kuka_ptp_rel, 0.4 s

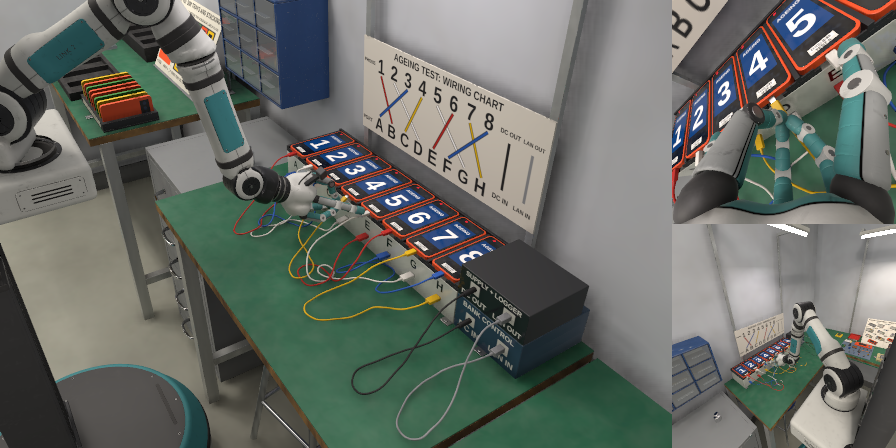R joints 27 50 117 151 48 8, 658 -200 92, 87 -3 -50, -50 2 -87, 1, tips 0 -7 143, 89 -29 145, 7 6 144, -7 6 144, -89 -29 145. Torso joints 737. Base. Camera 35 -1236 861, 43 71 -57, 85 -52 -1

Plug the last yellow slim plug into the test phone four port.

PTP_REL {A1 -0.22, A2 0.08, A3 -0.24, A4 0.20, A5 -0.15, A6 0.03}
GRIP(0.0)
